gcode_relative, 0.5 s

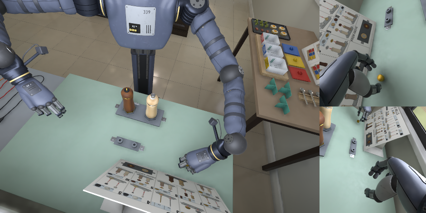R 471 -298 193, 0 0 -100, 64 77 0, 34, tips 15 22 125, 24 71 125, 7 71 125, -10 41 66, -22 39 59. L 625 230 49, 0 0 -100, -26 97 0, 42, tips 15 -18 124, 24 -75 125, 6 -75 125, -10 -40 67, -22 -39 59. Base. Camera 788 42 711, -55 8 -83, 1 100 9

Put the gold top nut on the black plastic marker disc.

T2 G91 G1 X-0.9 Y0.0 Z-25.5 A0.0 B0.0 C0.0 S31.1
T2 M100 (thumb) 0.0 -5.7 0.0
T2 M100 (index) 0.0 6.2 -0.8
T2 M100 (middle) 0.0 7.0 0.1
